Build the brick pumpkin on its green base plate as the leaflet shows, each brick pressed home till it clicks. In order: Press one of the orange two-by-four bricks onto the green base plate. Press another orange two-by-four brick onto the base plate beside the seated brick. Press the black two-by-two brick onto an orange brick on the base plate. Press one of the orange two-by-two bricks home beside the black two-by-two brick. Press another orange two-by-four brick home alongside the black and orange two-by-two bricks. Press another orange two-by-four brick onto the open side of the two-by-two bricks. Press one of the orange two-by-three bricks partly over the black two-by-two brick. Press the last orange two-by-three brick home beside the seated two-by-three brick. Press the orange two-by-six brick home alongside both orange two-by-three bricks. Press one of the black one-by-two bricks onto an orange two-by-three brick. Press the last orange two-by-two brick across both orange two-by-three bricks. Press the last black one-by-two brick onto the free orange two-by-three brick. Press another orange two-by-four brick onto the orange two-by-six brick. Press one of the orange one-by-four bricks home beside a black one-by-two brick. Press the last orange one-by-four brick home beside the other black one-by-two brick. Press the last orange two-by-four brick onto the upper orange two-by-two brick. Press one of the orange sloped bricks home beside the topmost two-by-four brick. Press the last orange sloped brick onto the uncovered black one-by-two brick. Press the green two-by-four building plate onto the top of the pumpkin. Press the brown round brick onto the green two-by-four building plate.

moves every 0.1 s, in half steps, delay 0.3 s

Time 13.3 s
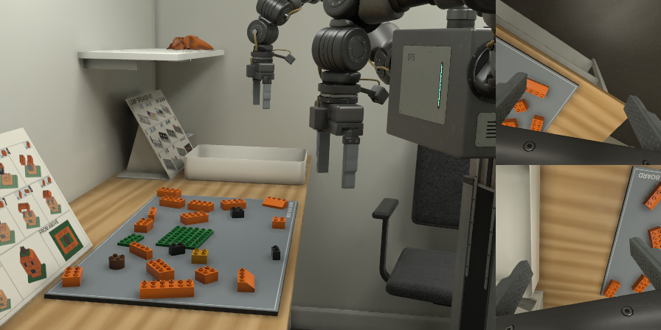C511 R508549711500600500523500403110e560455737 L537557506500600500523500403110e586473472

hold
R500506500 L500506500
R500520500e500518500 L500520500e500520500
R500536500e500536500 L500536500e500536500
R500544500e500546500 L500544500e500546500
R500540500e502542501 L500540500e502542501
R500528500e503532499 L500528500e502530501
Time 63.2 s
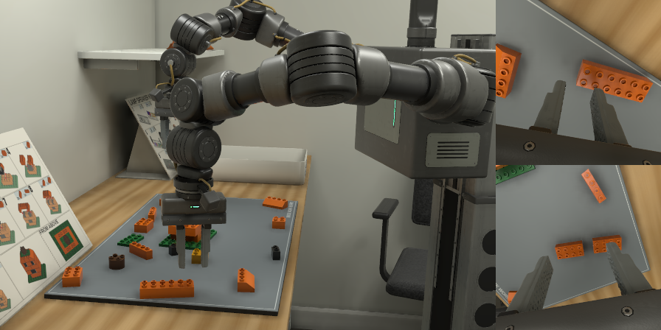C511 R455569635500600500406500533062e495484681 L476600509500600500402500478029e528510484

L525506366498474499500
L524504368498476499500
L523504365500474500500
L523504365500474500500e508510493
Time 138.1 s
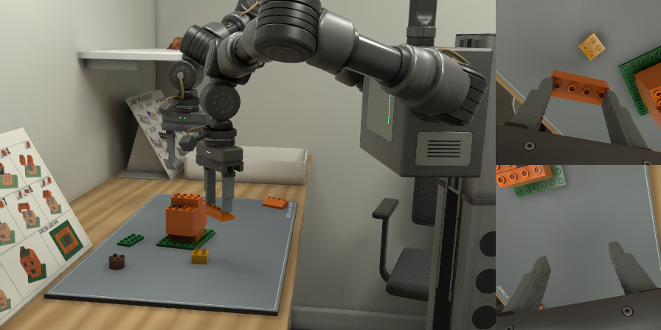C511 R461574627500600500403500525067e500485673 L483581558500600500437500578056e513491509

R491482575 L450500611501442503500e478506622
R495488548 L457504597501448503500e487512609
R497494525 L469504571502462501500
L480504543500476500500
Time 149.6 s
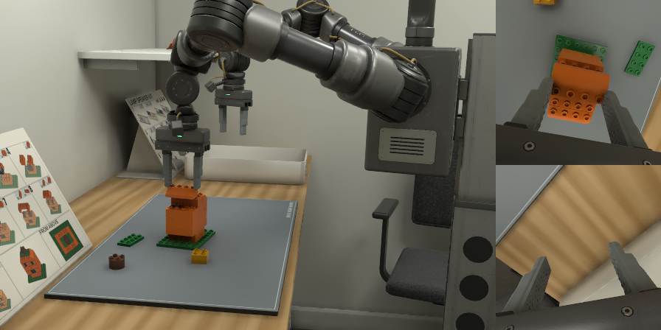C511 R488569707500600500421500562067e545481725 L464582579500600500403500526056e485491526

L503508504
L502502501
hold
L500502500501500498500
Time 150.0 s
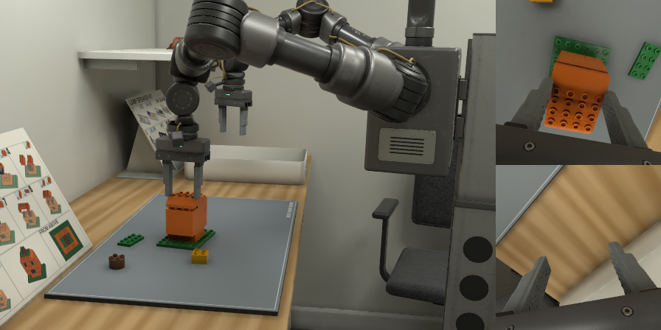C511 R488569707500600500421500562067e545481725 L464586579500600500403500526056e485493526

L497502501
hold
L500506500
L500522500
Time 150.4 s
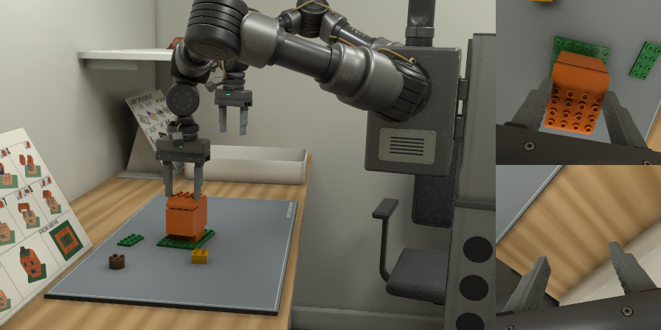C511 R488569707500600500421500562067e545481725 L464586579500600500403500526056e484493526

L500538500
L501540498
L501540498504500497500
hold
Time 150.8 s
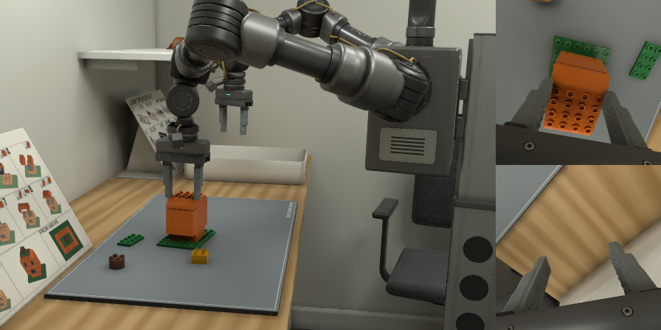C511 R488568707500600500421500562067e545481725 L464587579500600500403500526056e484494526

L501538498504500497500
L501520498501500498500e499504502
L501504498496500498500
L500500500
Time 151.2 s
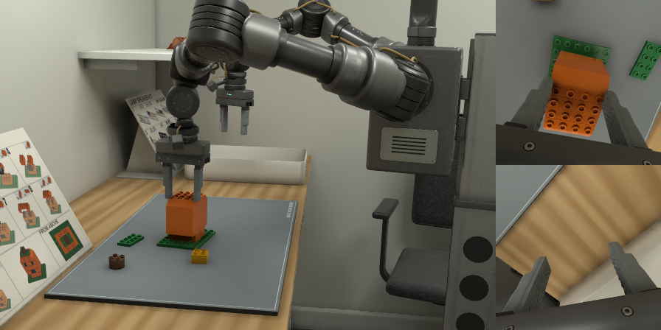C511 R488569707500600500421500562067e545481725 L464587579500600502403499526056e484495525

hold
hold
hold
L500500500500500500500
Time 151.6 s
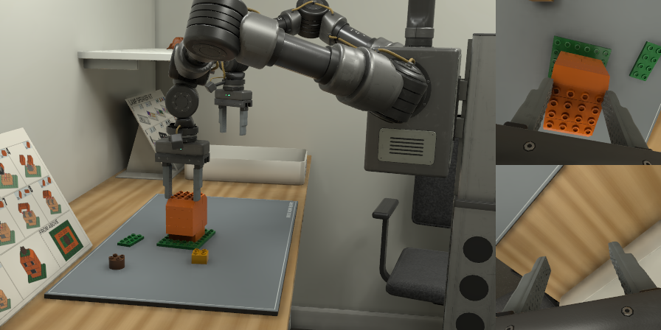C511 R488569707500600500422500562067e545481725 L464587579500600500403500526056e484494526

hold
hold
L500500500500500500510
hold
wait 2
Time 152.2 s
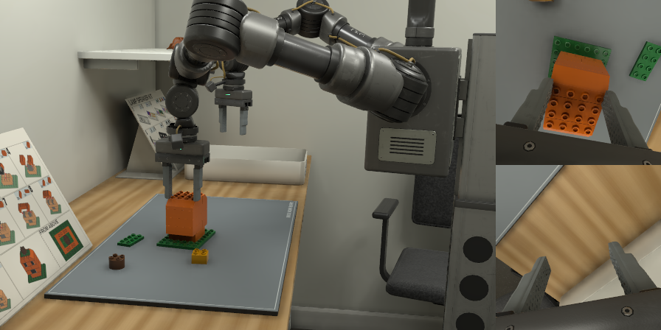C511 R488569707500600500421500562067e545481725 L464587579500600500403500526056e484494526

hold
hold
L503496499
L503486499
L493480501500512500495
